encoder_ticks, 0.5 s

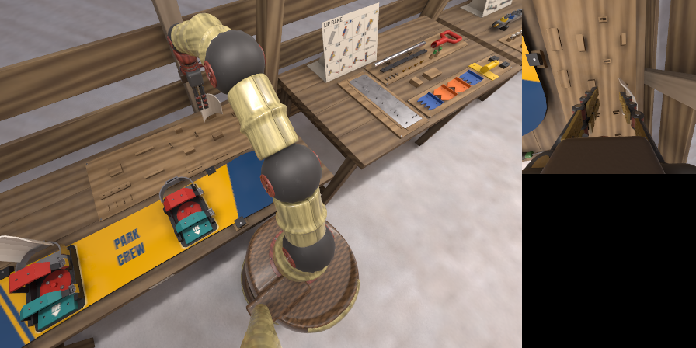R joints 5 31 20 63 0 60 -87, 770 -59 207, 9 -1 -100, 99 -13 9, 42. Torso joints 220. Base. Camera 32 153 865, 38 -28 -88, -59 -81 0
2100,2403,2278,2766,2047,2730,1058,42,220,0,0,2048

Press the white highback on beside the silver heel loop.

2144,2553,2209,2605,2051,2794,1021,42,220,0,0,2048
